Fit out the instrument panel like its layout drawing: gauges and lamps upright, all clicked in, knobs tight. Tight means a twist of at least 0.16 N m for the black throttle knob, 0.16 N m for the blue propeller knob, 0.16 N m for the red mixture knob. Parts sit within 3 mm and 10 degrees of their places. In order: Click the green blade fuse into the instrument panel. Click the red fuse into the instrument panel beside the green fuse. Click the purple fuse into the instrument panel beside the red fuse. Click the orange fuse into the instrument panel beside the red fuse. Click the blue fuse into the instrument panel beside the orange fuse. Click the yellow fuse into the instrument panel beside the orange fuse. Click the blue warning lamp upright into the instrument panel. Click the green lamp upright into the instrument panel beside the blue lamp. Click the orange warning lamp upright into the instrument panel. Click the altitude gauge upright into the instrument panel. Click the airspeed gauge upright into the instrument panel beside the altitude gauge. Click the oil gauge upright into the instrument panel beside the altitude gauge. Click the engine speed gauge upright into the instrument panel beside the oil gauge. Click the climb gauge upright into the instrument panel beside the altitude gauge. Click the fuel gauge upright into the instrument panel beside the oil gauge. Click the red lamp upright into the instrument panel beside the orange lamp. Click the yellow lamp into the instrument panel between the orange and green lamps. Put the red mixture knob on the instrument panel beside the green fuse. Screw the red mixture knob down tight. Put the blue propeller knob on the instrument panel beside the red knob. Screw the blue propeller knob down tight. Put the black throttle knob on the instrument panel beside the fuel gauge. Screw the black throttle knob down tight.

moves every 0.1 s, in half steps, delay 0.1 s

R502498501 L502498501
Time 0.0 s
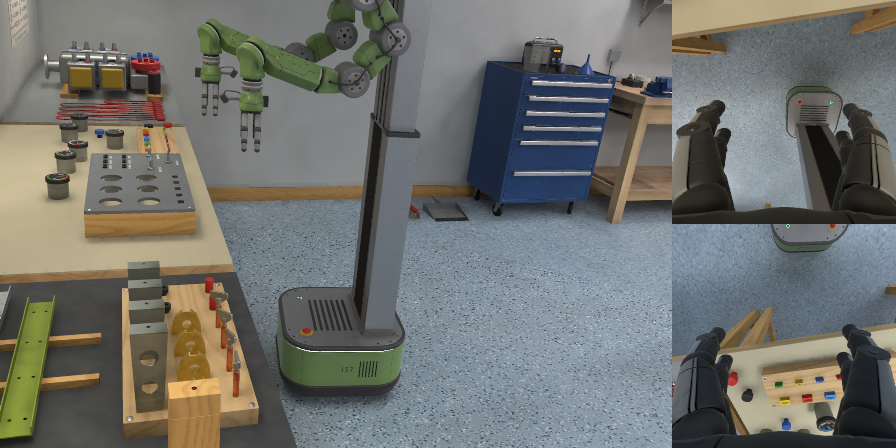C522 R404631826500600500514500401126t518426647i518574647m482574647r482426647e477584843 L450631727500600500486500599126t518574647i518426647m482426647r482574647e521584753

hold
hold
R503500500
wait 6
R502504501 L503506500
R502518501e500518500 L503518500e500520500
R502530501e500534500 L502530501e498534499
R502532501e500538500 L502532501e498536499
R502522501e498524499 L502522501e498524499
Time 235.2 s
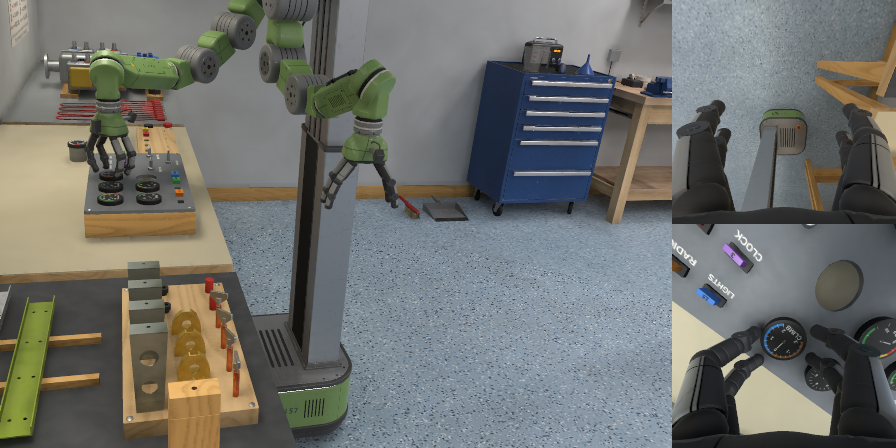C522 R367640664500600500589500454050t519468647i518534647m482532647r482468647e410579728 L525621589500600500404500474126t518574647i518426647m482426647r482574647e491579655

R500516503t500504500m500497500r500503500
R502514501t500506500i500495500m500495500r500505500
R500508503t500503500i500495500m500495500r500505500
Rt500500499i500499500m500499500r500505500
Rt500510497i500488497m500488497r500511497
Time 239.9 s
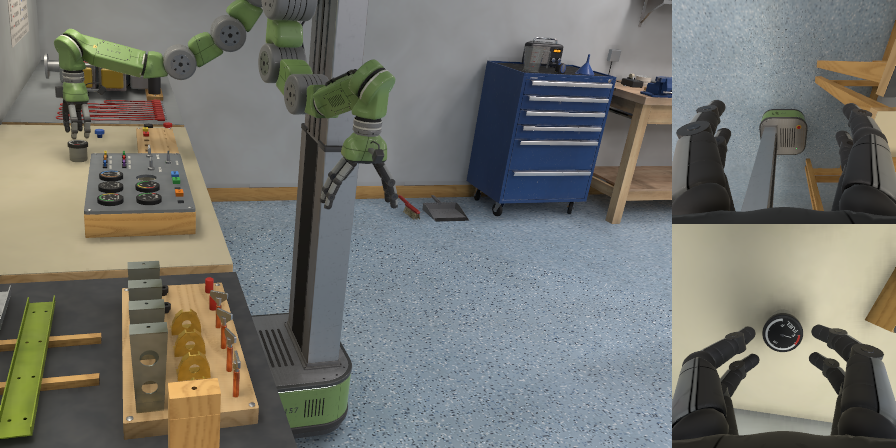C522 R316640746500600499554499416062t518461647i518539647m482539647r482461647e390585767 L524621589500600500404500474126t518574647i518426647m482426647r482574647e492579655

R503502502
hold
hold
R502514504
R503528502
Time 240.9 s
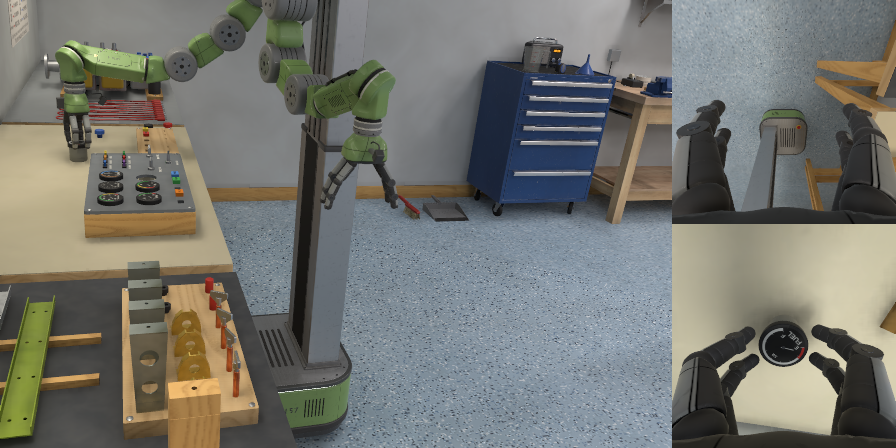C522 R317648746500600500554500416062t518461647i518539647m482539647r482461647e391586767 L524621589500600500404500474126t518574647i518426647m482426647r482574647e492579655

hold
Rt500503500i500497500m500497500r500503500
R502500501t500505500i500495500m500495500r500505500
Rt500505500i500495500r500505500
Rt500505500i500495500m500495500r500505500
Rt500505500i500495500m500494500r500505500
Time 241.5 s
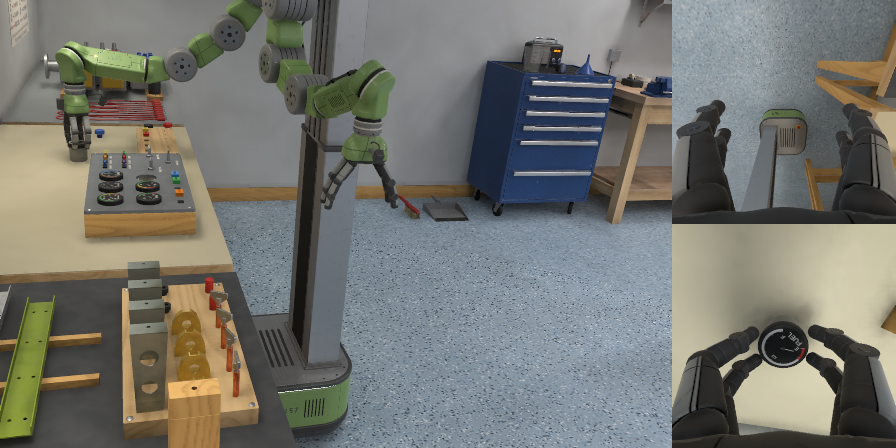C522 R317648745500600500554500416052t518466647i518534647m482534647r482466647e391586767 L524621589500600500404500474126t518574647i518426647m482426647r482574647e492579655

Rt500505500i500495500m500494500r500505500
Rt500505500i500494500m500494500r500505500
Rt500499500i500494500m500499500r500501500
Rt500508498i500489497m500488497r500511498
Rt500525492i500467487m500465486r500533488
Rt500538482i500451472m500450471r500551472
Rt500541479i500447467m500447466r500554467
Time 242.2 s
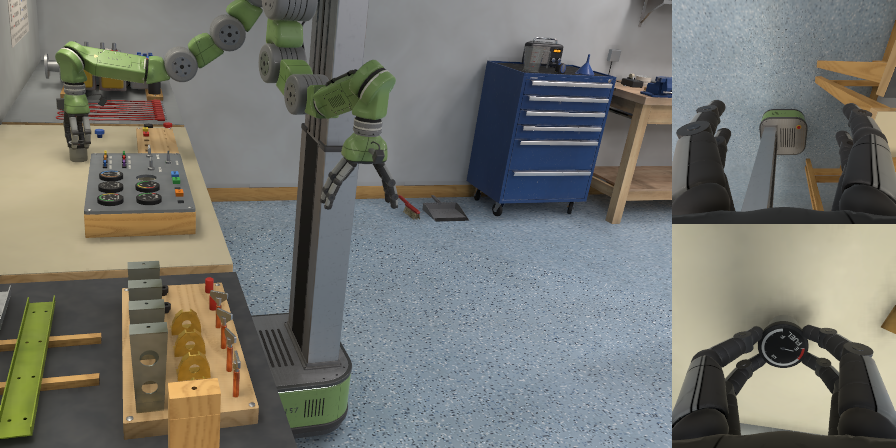C522 R317648745500600500554500416040t519471646i518527646m482527646r482471646e391586767 L524621589500600500404500474126t518574647i518426647m482426647r482574647e492579655

Ri500448467
R502498504t499538481
hold
Rt498537481
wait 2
R500490503
R502480501
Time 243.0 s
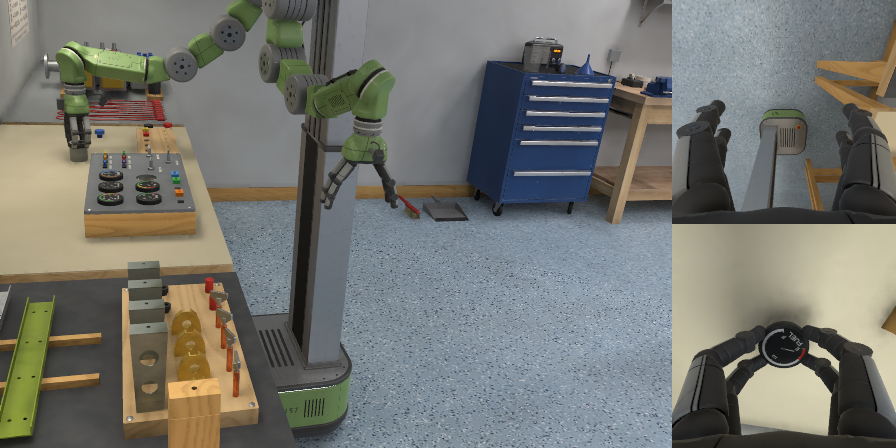C522 R317647746500600500554500416038t520473645i518527646m482527646r482472646e391586767 L524621589500600500404500474126t518574647i518426647m482426647r482574647e492579655

R504460498500496500500
R509440494500492500500
R520428482500490500500
R533426467500490500500
R550438452500488500500
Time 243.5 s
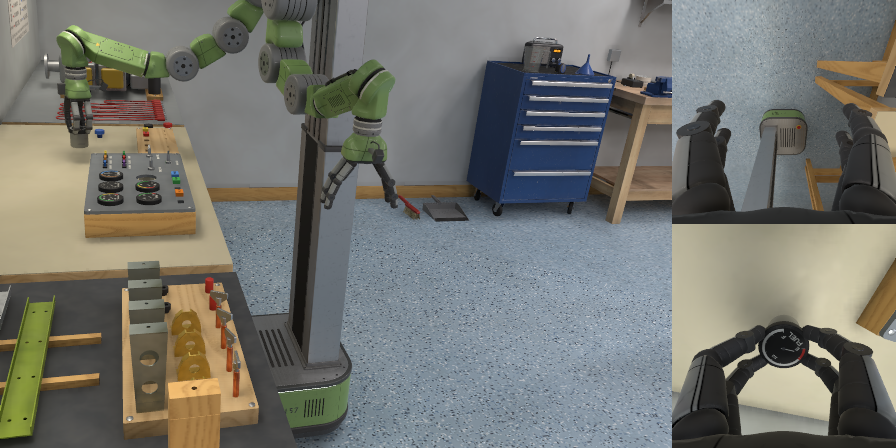C522 R321632741499600500559500419038t520473645i518527646m482527646r482472646e393585765 L524621589500600500404500474126t518574647i518426647m482426647r482574647e492579655

R562452439501486498500
R568468431500486497500
R569480429500486497500
R572490428501486498500
R573494427500486500500
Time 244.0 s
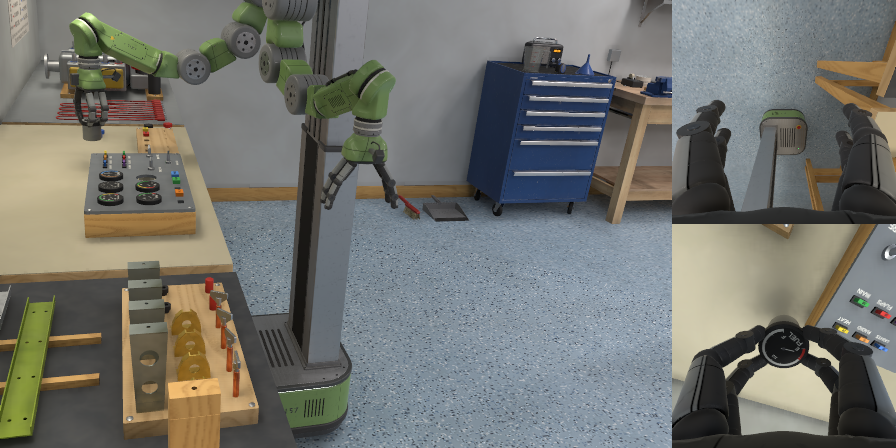C522 R340625721499600501570501429038t520473645i518527646m482527646r482472646e403586758 L524621589500600500404500474126t518574647i518426647m482426647r482574647e491579655

R573498430498488499500
R573498430500488497500
R572500428500486497500i501448467m501447467r501552468
R572498428498486499500i501448467m501447467r501552468
R572498428498486499500i501448467m501447467r501552468
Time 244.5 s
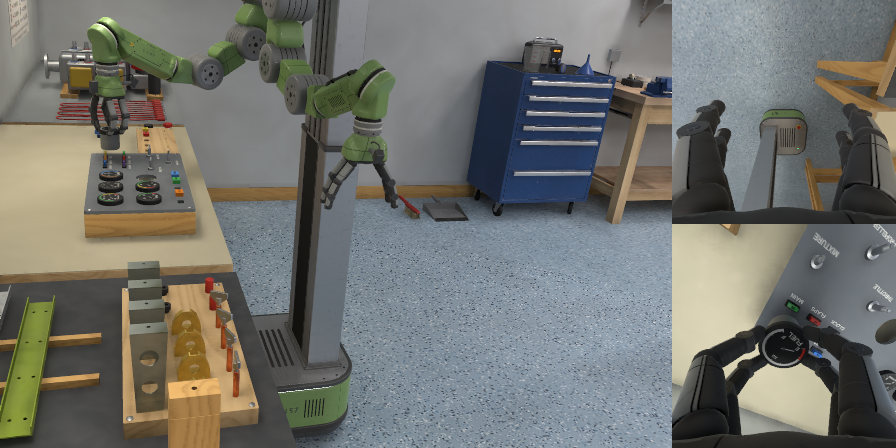C522 R358625702500600500578500437038t520473645i518527646m482527646r482472646e412588751 L525621589500600500404500474126t518574647i518426647m482426647r482574647e491579655

R572498428500486500500i501448467m501447467r501552468
R571498430500488500500i501448467m501447467r501552468
R571498430498488499500i501448467m501447467r501552468
R572500428498486499500i502448467m502447467r502552468
R569500432498486499500i502448467m502447467r502552468
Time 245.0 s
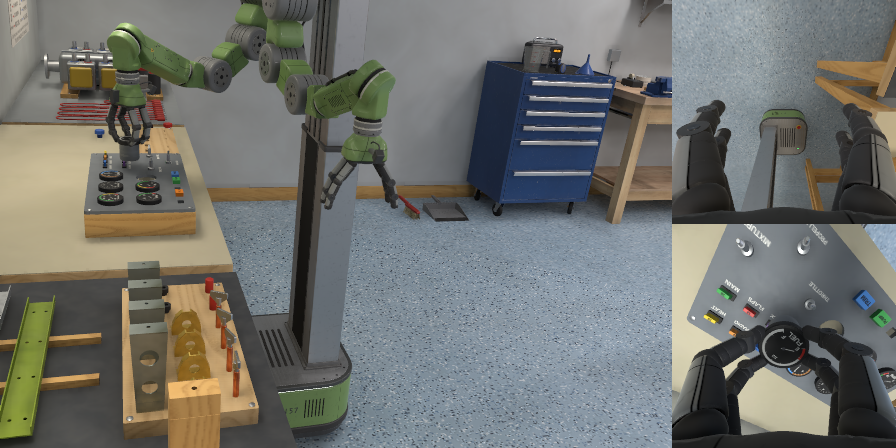C522 R377625682500600501585501447038t520473645i518527646m482527646r482472646e419587742 L525621589500600500404500474126t518574647i518426647m482426647r482574647e491579655

R563502440498488499500i502448467m502447467r502552468
R552504452498492499500i502448467m502447467r502552468
R534508470497494500500i502448467m502447467r502552468
R517512487i502448467m502447467r502552468
R506510499i502448467m502447467r502552468
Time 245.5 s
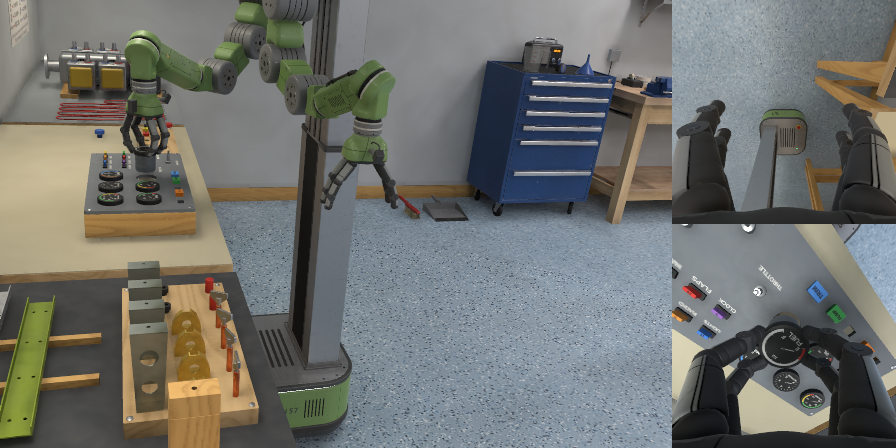C522 R389628670500600500588500453038t520473645i518527646m482527646r482472646e423588736 L525621589500600500404500474126t518574647i518426647m482426647r482574647e491579655

Ri502448467m502447467r502552468e502478501
Ri502448467m502447467r502552468e502476501
Rt498537482i502448467m502447467r502552468
Ri502448467m502447467r502552468
Ri502448467m502447467r502552468
R500500503i502448467m502447467r502552468
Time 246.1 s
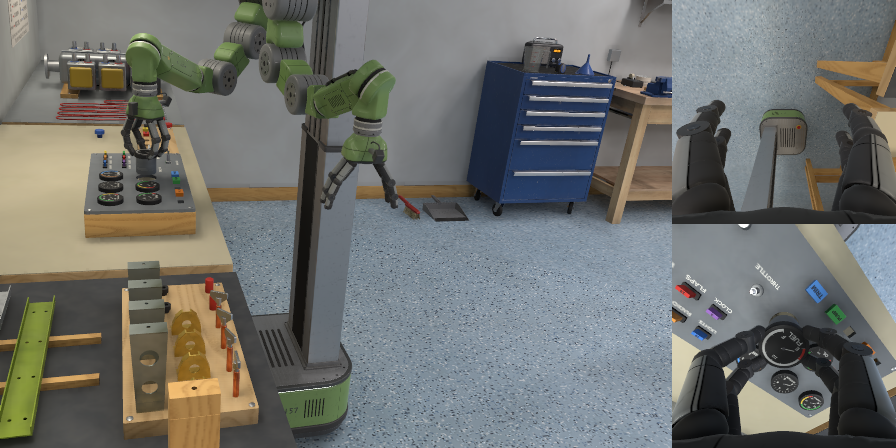C522 R388628670500600500588500453038t520473645i518527646m482527646r482472646e423588736 L525621589500600500404500474126t518574647i518426647m482426647r482574647e491579655

R502506504500498500500i502448467m502447467r502552467
R504512505500494500500i502448467m502447467r502552467
R504516505i502448467m502447467r502552468
R502518504i502448467m502447467r502552468
R500516503i502448467m502447467r502552468
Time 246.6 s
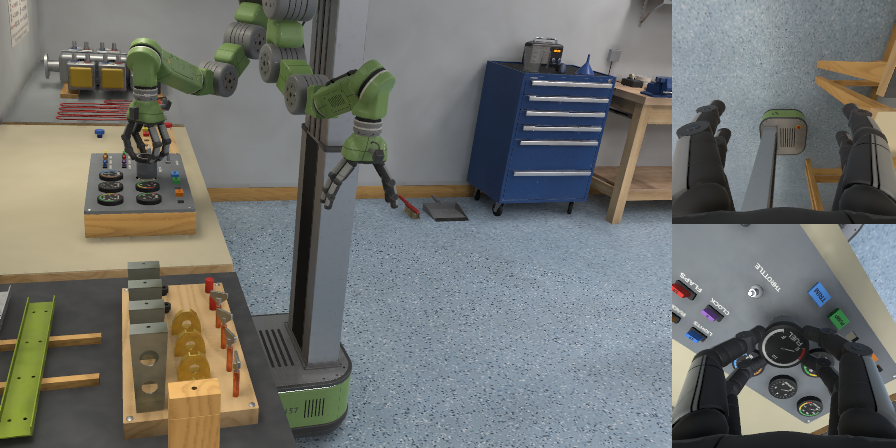C522 R389632671500600500590500456038t520473645i518527646m482527646r482472646e423589737 L524621589500600500404500474126t518574647i518426647m482426647r482574647e491579655

R500516503i503448467m503447467r503552468
Ri503448467m503447467r503552467
R502502504i503448467m503447467r503552467
Ri503448467m503447467r503552468
Ri503448467m503447467r503552468
R502500504i503448467m503447467r503552467
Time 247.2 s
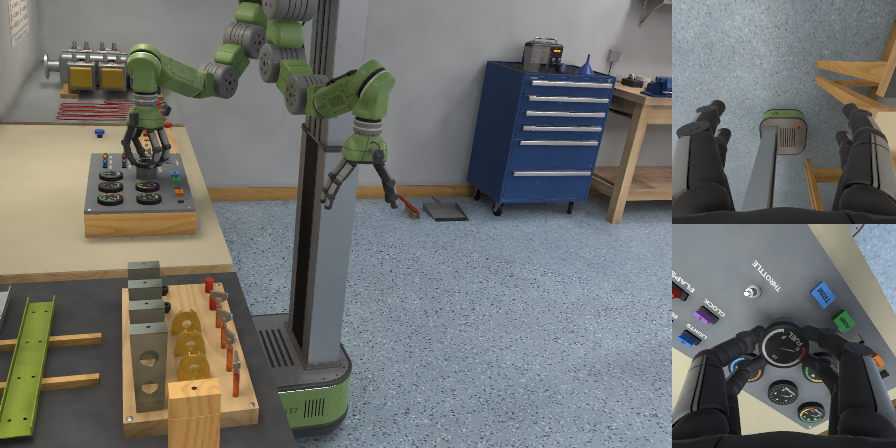C522 R389635670500600500590500456038t520473645i518527646m482527646r482472646e423590737 L525621589500600500404500474126t518574647i518426647m482426647r482574647e491579655

R502514504i503448467m503447467r503552467
R502530504i503448467m503447467r503552467
R502532504i503448467m503447467r503552468
R502528504t499529488i503457478m503457479r503542479
R504516505t499510498i501484496m501484496r501516496
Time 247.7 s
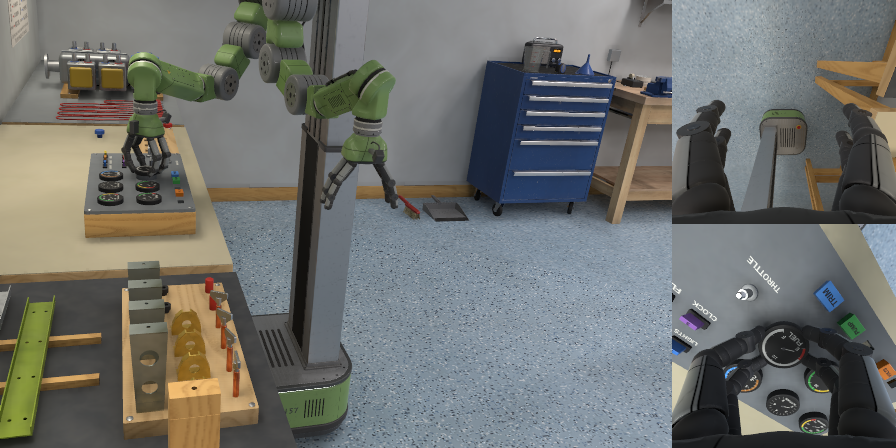C522 R388641670500600500590500456038t520473645i518527646m482527646r482472646e424592738 L524621589500600500404500474126t518574647i518426647m482426647r482574647e491579655

R504506505t500499500i500500501m500500501r500500501
Rt500499500i500501500m500501500r500499500
Rt500499499i500501499m500501499r500499499
Rt500499499i500501499m500501499r500499499
R502496504t500496500i500505500m500504500r500497500
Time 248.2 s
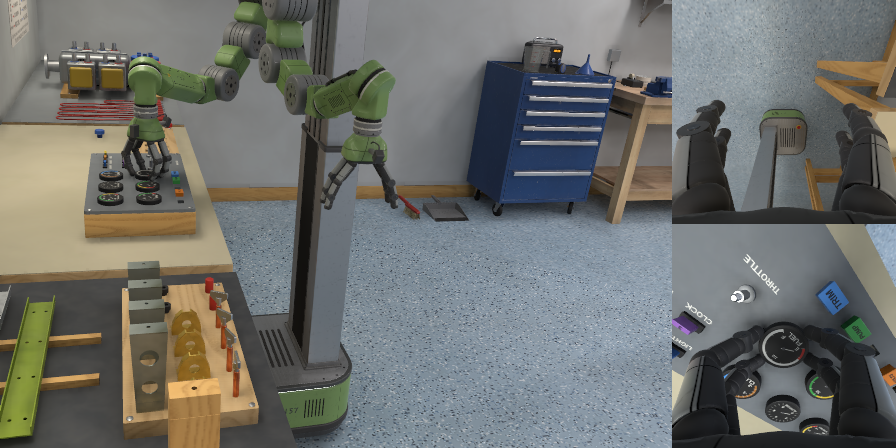C522 R389642671500600500590500456044t520470645i518530646m482531646r482468646e424592739 L524621589500600500404500474126t518574647i518426647m482426647r482574647e491579655

R500488500t499495501m500505500r500497500
R498480499r500497500
R498480499m500502500
R499486502t499502500i500497500m500497500r500503500
R500494503t500508500i500491500m500491500r500509500
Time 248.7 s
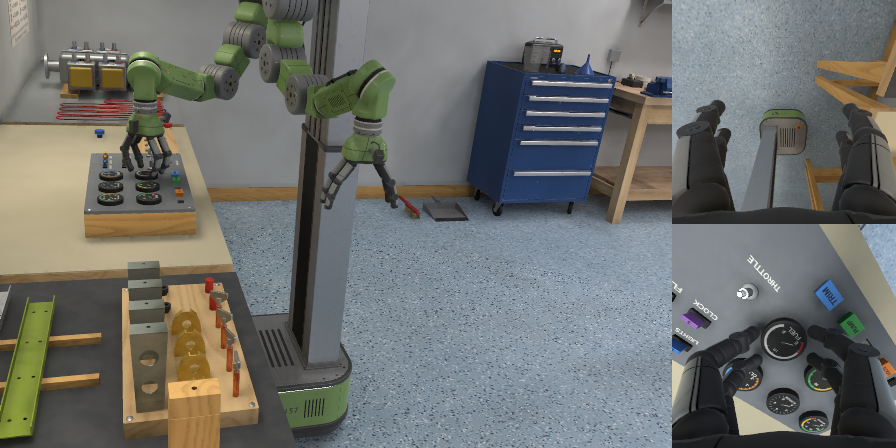C522 R388639670500600500590500456052t519466646i518534647m482535646r482465646e423591738 L525621589500600500404500474126t518574647i518426647m482426647r482574647e491579655

R502500504t500504500i500494499m500494499r500505500
Rt500517496i500475493m500475493r500524494
R502500501t500503500i500497500m500497500r500503500
Rt500500501i500501501m500501501r500499501
Rt500497502i500507503m500506503r500494503
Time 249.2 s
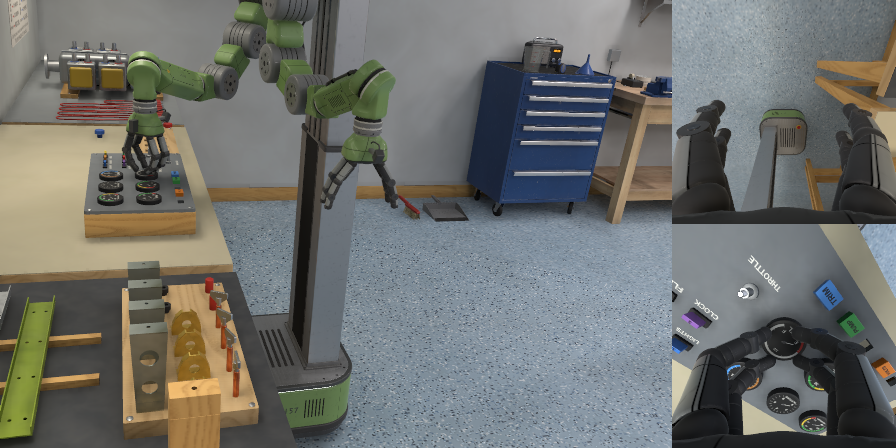C522 R388639670500600500590500456029t519476646i518521645m482522645r482477645e423591737 L525621589500600500404500474126t518574647i518426647m482426647r482574647e491579655

R502502504
R502504504
R500512503
R500522503
R502536504
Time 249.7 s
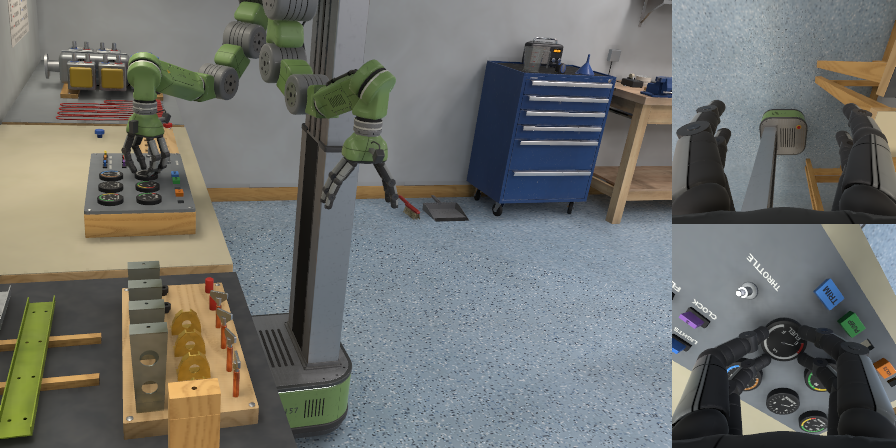C522 R388640670500600499590500456031t519476646i518523646m482524646r482475646e423591738 L525621589500600500404500474126t518574647i518426647m482426647r482574647e491579655

R502546504i500501501
R499548504t500501500i500501501m500500501
R499544504t500507499i500493500m500493499r500509499
R498528506t500514495i500485496m500484495r500519495
R498512506t500517494i500480494m500479493r500523493
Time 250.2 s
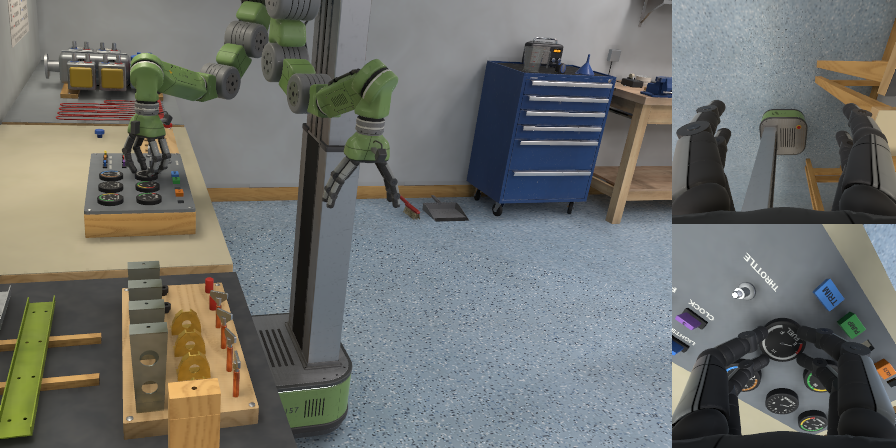C522 R389640670499600498590500456031t519476647i518523645m482518644r482476645e423591737 L525621590500600500404500474126t518574647i518426647m482426647r482574647e491579655

R499502504t500511496i500486497m500491497r500514496
R503492502t500499500i500507503m500512504r500490503
Rt499490502i500522506m500524506r500478506
Rt499488502i500521505m500521505r500480505
R505496504500500500500t500492501i500512502
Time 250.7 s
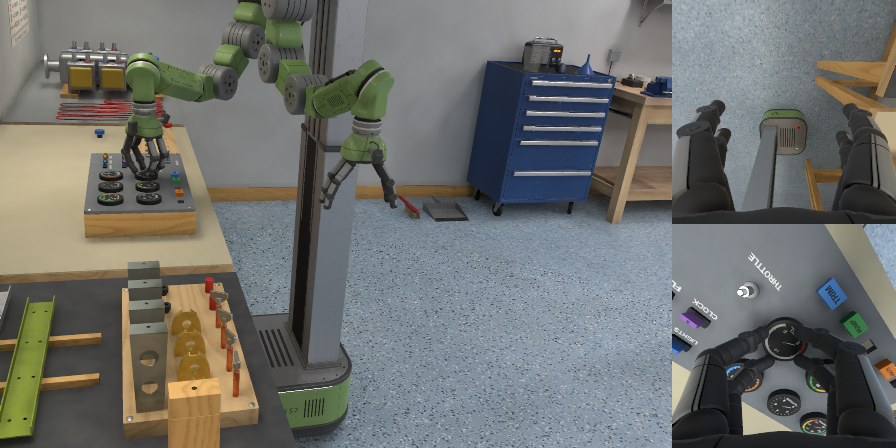C522 R388640670500600500590500456039t518471647i518526646m482526646r482474646e423591738 L525621589500600500404500474126t518574647i518426647m482426647r482574647e491579655

hold
R499508502m500502500
R499518502t500503500i500496500m500496500r500503500
R500516503t500505500i500494500m500494500r500505500
R500506503t500502500i500498500m500498500r500501500
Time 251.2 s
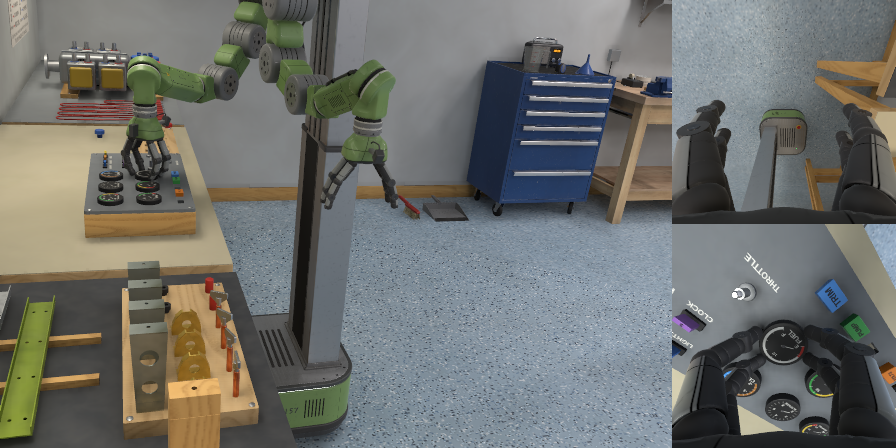C522 R388642670500600500590500456044t519470647i518530647m482529647r482470647e424592738 L524621589500600500404500474126t518574647i518426647m482426647r482574647e491579655

R502504504t500515496i500477493m500478493r500522494
Rt500530487i500457479m500458479r500542480
Rt500541479i500445465m500446466r500554466
Rm500448467
Rt498538480
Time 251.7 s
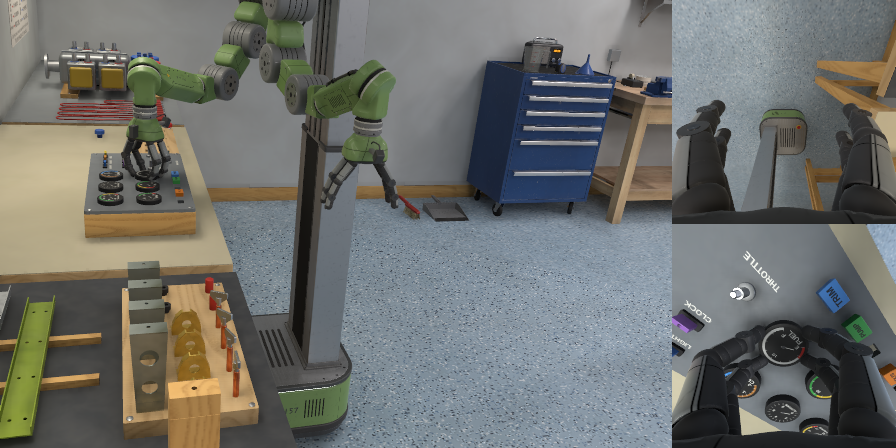C522 R388642670500600500590500456038t520474645i518527646m482527646r482473646e423592738 L525621589500600500404500474126t518574647i518426647m482426647r482574647e491579655

R502500504t498537481
R502496504
R502492504
R502490504
hold
hold
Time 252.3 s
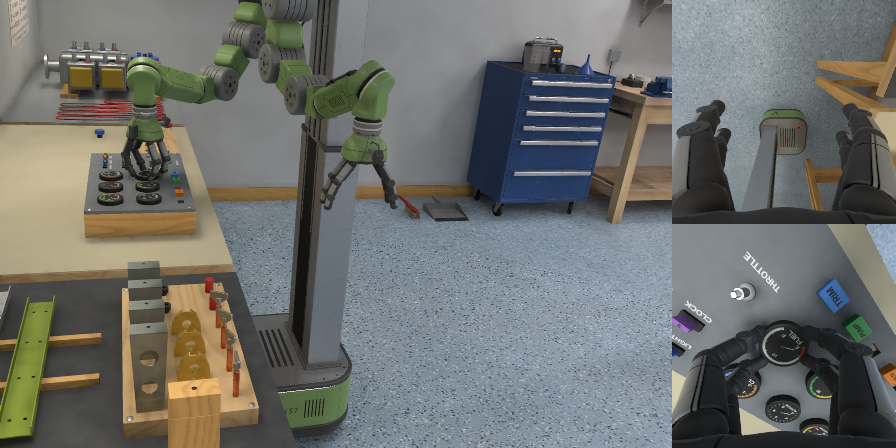C522 R388642670500600500590500456038t520474645i518527646m482527646r482473646e424592738 L524621589500600500404500474126t518574647i518426647m482426647r482574647e491579655

R502494504t499520493i500469488m500470488r500530488
R502498504t500499500i500499500m500499500r500501500
Ri500501500m500501500r500499500
Rt500499500i500501500m500501500r500499500
R500500503t500499500i500501500m500501500r500499500
Rt500498500i500502500m500501500r500499500
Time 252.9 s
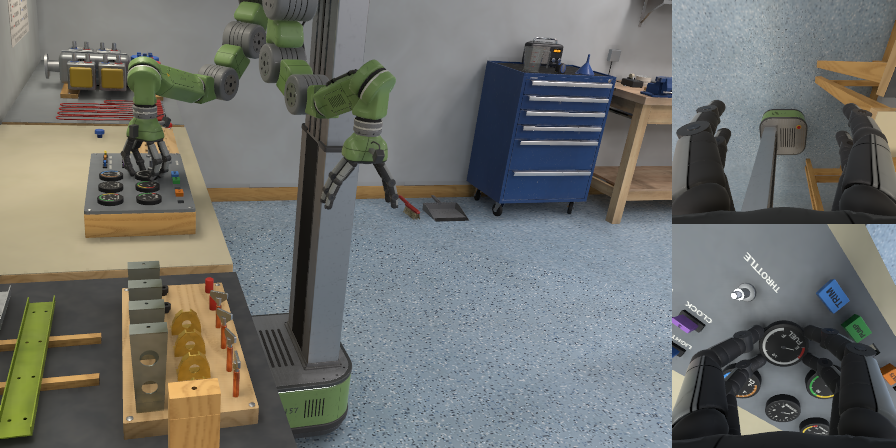C522 R388642670500600500590500456044t520470646i518531646m482530646r482469646e424592738 L525621589500600500404500474126t518574647i518426647m482426647r482574647e491579655

Rt499495500i500505500m500505500r500495500
R502498504t499494500i500505500m500506500r500495500
R500494503t499497501
R502486501t499499501i500501500m500502500r500499500
R502476501
R499468509499498502500t500504500i500496500m500496500r500504500
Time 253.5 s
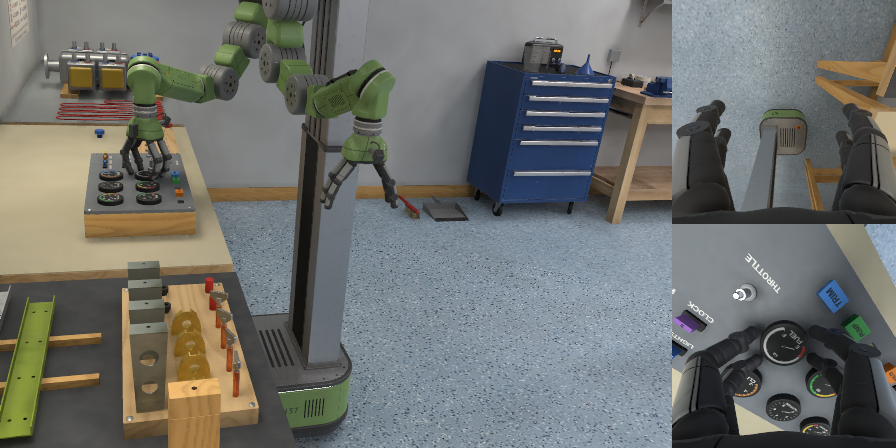C522 R388640670500600500590500456054t519465647i518535646m482536646r482465646e423591738 L524621589500600500404500474126t518574647i518426647m482426647r482574647e491579655

R491460526497494500500t500509500i500490500m500490500r500510500
R480460548497492500500t500511500i500488500m500488500r500512500
R469468569496488502500t500503499i500496499m500496499r500504499
R462478586495486504500t500515495i500479493m500479493r500521493
R458488595493484503500t500503500i500497500m500497500r500502500
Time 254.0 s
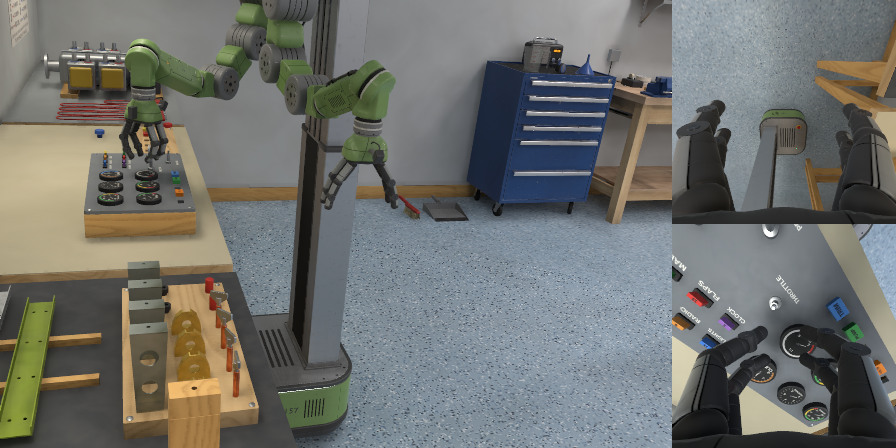C522 R383631681499600496593500463034t519475646i518525646m482525646r482476646e423594747 L525621589500600500404500474126t518574647i518426647m482426647r482574647e491579655

R458494598494484501500t500509498i500487497m500487497r500513497
R457496600496484502500t500495502i500507503m500506503r500493503
R454498600496484502500
R456500599494484501500t500495502r500492503
R457502600493484503500
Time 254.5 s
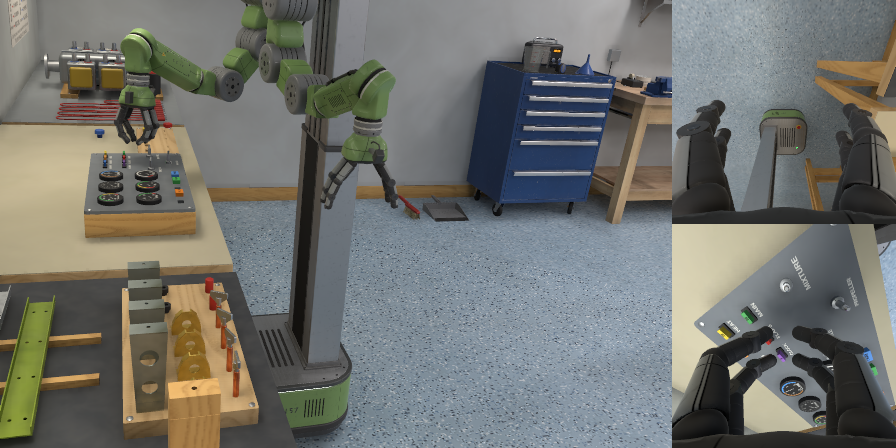C522 R370630710498599489598499478027t519478646i518521646m482521646r482479646e425597764 L525621589500600500404500474126t518574647i518426647m482426647r482574647e491579655

R456502602493484503500
R454500600494484501500
R456500599494484501500
R459500601494484501500
R465500603494484501500
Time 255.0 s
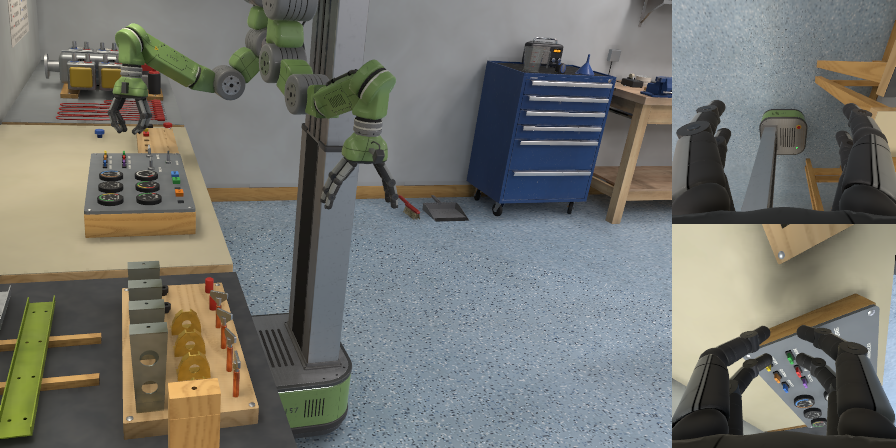C522 R358630737499598481600499494029t519478647i518522646m482522646r482478647e425597774 L525621589500600500404500474126t518574647i518426647m482426647r482574647e491579655

R472500606494484501500
R481500608494486501500
R490500609494486501500
R496500608494484501500
R500500609494484501500
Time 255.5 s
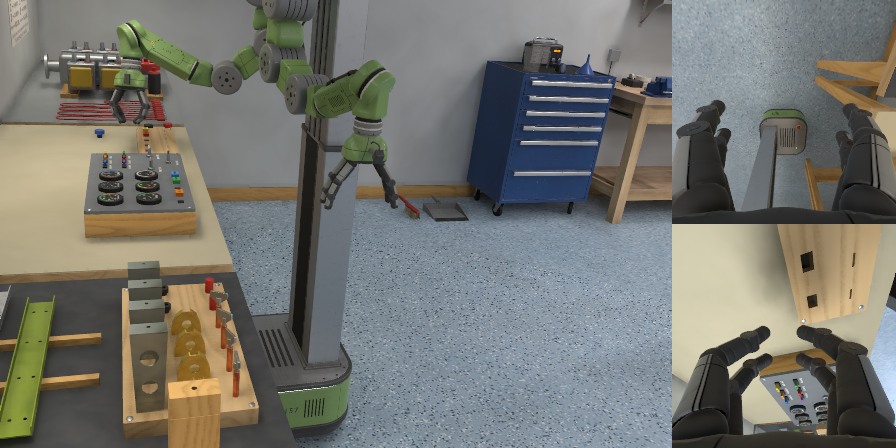C522 R353630763502597475600500507029t519478647i518522646m482522646r482478647e425594782 L525621589500600500404500474126t518574647i518426647m482426647r482574647e491579655

R504502607494484498500
R504508607494484498500
R504518607494484498500
R503526598496484499500
R502536576497486500500
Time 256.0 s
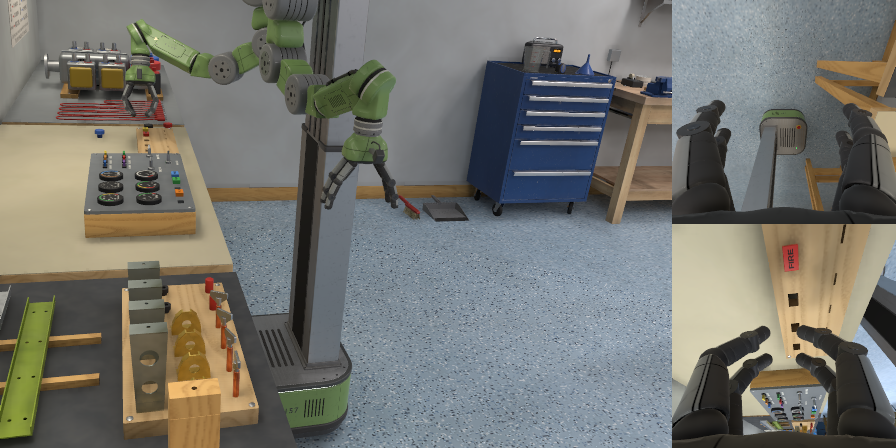C522 R354633791507595469598500522029t519478647i518522646m482522646r482478647e421588791 L525621589500600500404500474126t518574647i518426647m482426647r482574647e491579655

R502542548498490499500
R502538524498494499500
R501528508
R500516503
R502508501
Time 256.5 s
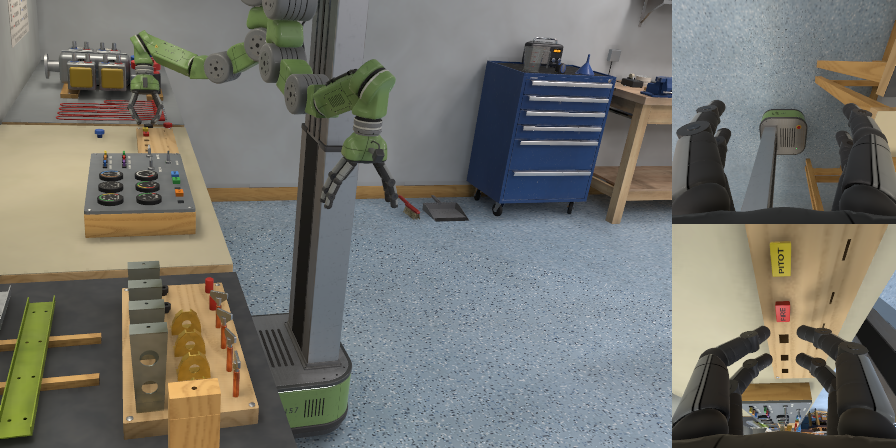C522 R354642800510594467596500528029t519478647i518522646m482522646r482478647e419591793 L524621589500600500404500474126t518574647i518426647m482426647r482574647e491579655

R502504501
R502502501
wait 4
R500500500
hold
hold
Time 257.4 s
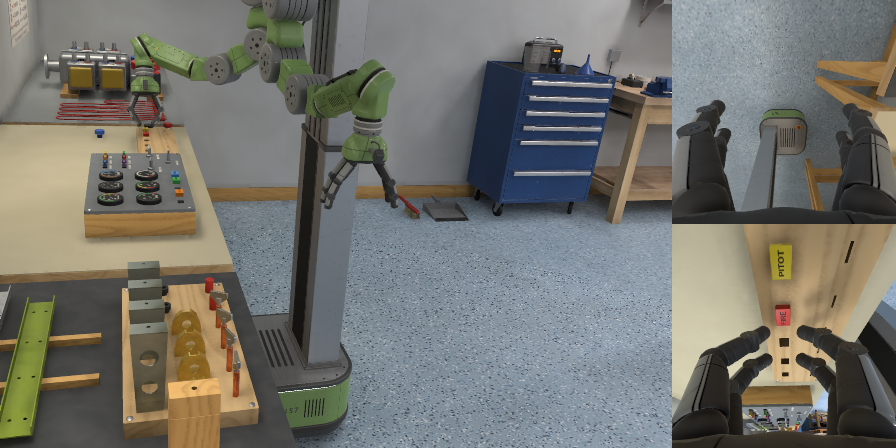C522 R354643800510594467596500528029t519478647i518522646m482522646r482478647e419591793 L525621589500600500404500474126t518574647i518426647m482426647r482574647e491579655

R500514500
R500526500
R502528501
R502524501
R502518501
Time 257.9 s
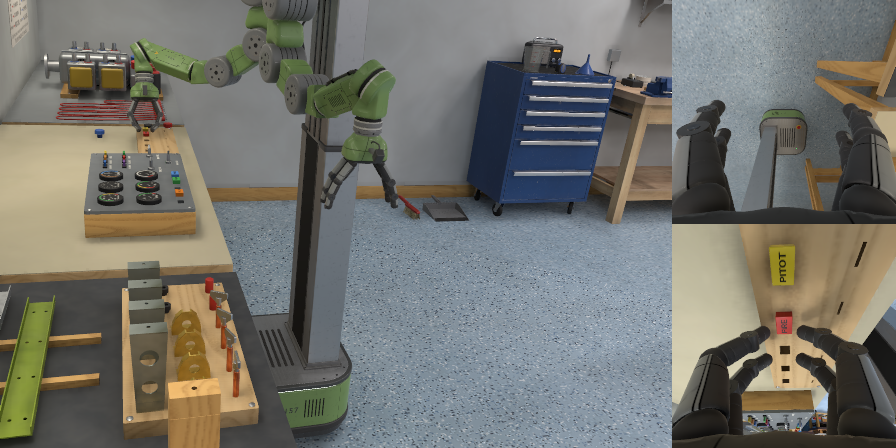C522 R354649800510594467596500528029t519478647i518522646m482522646r482478647e420593793 L524621589500600500404500474126t518574647i518426647m482426647r482574647e491579655

R502510501
hold
hold
hold
Rt500505500i500496500m500496500r500505500
hold
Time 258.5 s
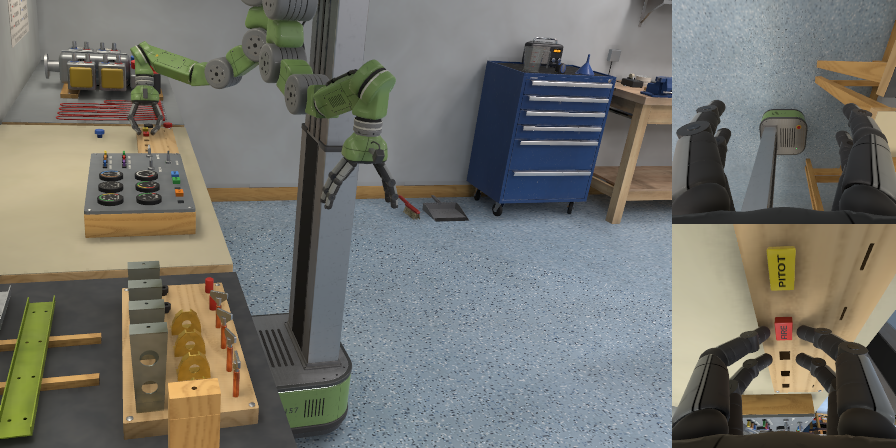C522 R354650800510594467596500528027t519479647i518522646m482521646r482478647e420594793 L525621589500600500404500474126t518574647i518426647m482426647r482574647e491579655

R502502501t500505500i500496500r500506500
Rt500505500i500496500m500496500r500506500
Rt500505500i500496500m500496500r500506500
Rt500505500i500496501r500506500
R502502501t500500499i500501500m500496501r500506500
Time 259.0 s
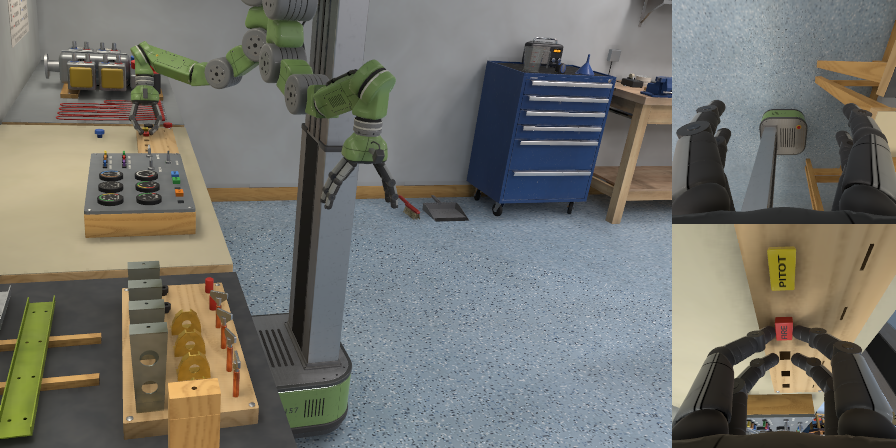C522 R354650800509594468596500528016t518485647i518517647m482515646r482488647e420594793 L525621589500600500404500474126t518574647i518426647m482426647r482574647e491579655

Rm500496501r500506500
Rt500500499m500495500r500506499
Rt500499500i500501500m500494499r500505499
Rm500494500r500503500
Rm500495500
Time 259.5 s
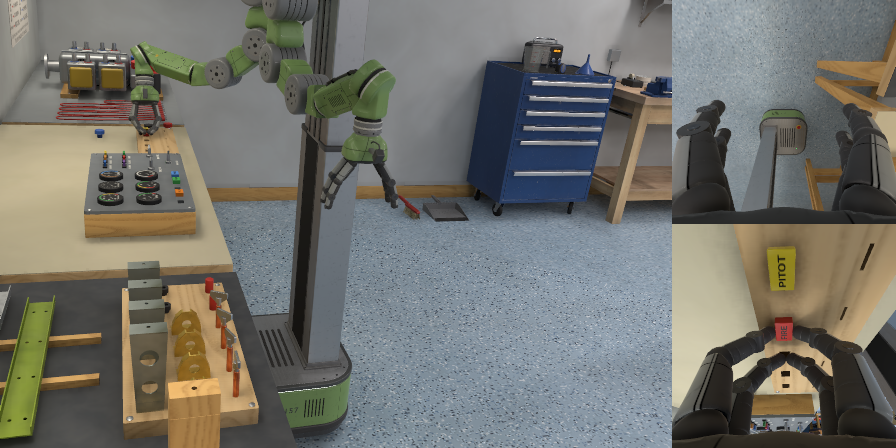C522 R354650800510594467596500528018t518484646i518517646m482509647r482494647e420594793 L525621589500600500404500474126t518574647i518426647m482426647r482574647e491579655

Ri500499500m500499499r500501499
Rt500515494i500479491m500479488r500522487
Rt500529484i500461476m500462471r500539470
Rt500537476i500452463m500453457r500547456
Rt500531481i500458471m500458466r500541465
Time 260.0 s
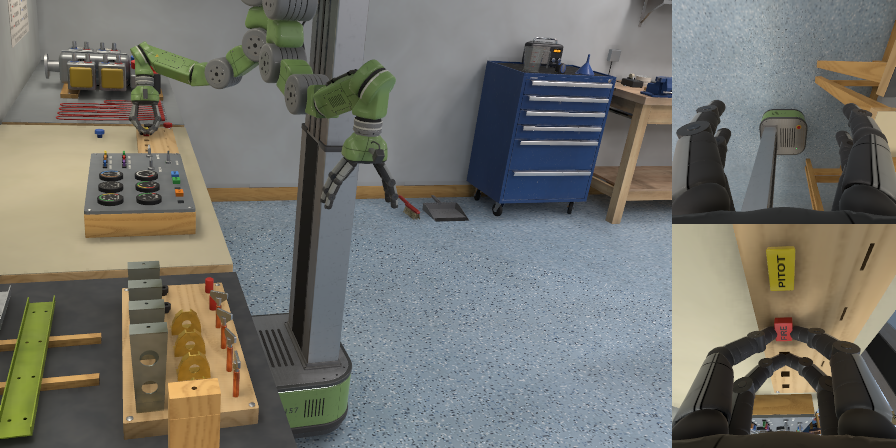C522 R354650800510594467596500528012t518487645i518515645m482506645r482497645e420594793 L525621589500600500404500474126t518574647i518426647m482426647r482574647e491579655

Rt500524486i500465479m500465475r500535474
Rt500518491i500472486m500472483r500527482
Rt500515493i500476489m500476486r500523486
hold
R500494503
R502484501
R502474501
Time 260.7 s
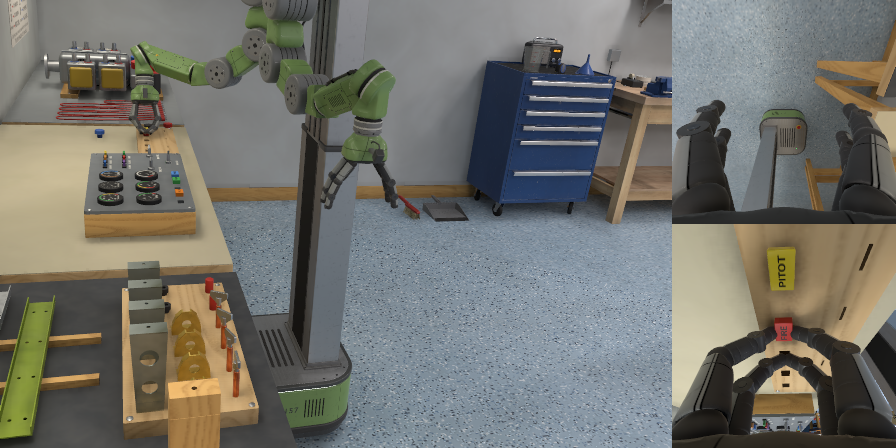C522 R354648800510594467596500528013t518486645i518515645m482507645r482497645e420594793 L524621589500600500404500474126t518574647i518426647m482426647r482574647e491579655

R500464500
R501452498
R501440491
R502436474t500518492i500474487m500473484r500527484
R500434453t500522489i500469483m500468480r500531479
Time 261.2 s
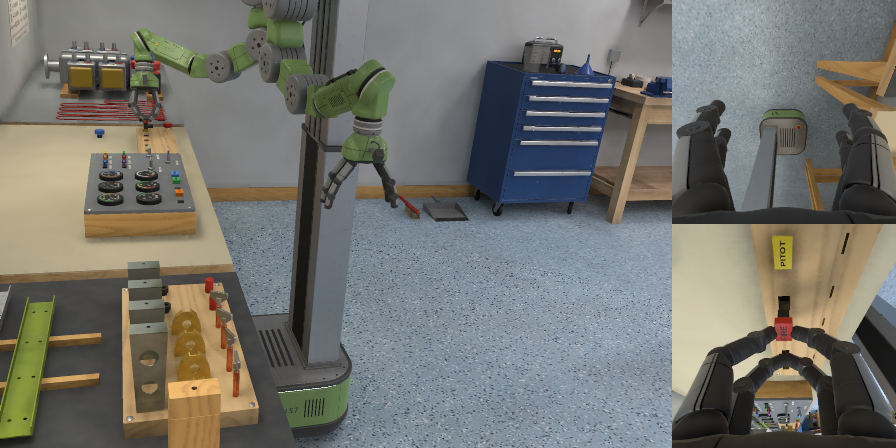C522 R354633796509594468596500528013t518486645i518515645m482506645r482497645e420588792 L525621589500600500404500474126t518574647i518426647m482426647r482574647e491579655

R502444430t500526486i500464478m500464474r500536473
R502458412t500529483i500460474m500460469r500539468
R502472402t500532480i500456469m500457464r500542463
R501484397t500534477i500453464m500454459r500545457
R502494395
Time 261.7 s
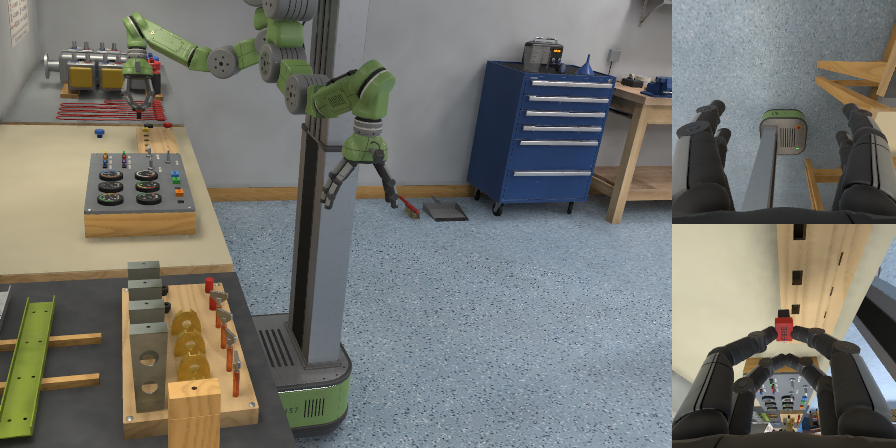C522 R354624773509594468596500528012t518487645i518515645m482506645r482497645e422585785 L525621589500600500404500474126t518574647i518426647m482426647r482574647e491579655

R501498397r500545458
R505500398t500533478
R508500397
R515500397
R522498398
